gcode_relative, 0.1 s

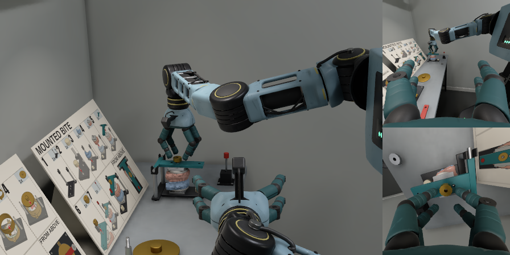R 364 -650 118, 0 0 -100, 76 -65 0, 32, tips 18 -24 131, 19 24 131, -19 23 131, -19 -23 131. L 450 41 299, -34 -94 -7, -94 34 0, 112, tips 19 66 131, 19 -66 131, -19 -66 131, -19 66 131. Base. Camera 754 843 679, -26 -92 -30, -96 28 -3

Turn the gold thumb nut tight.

T1 G91 G1 X3.5 Y-0.7 Z0.1 A-0.2 B0.2 C12.3 S31.4
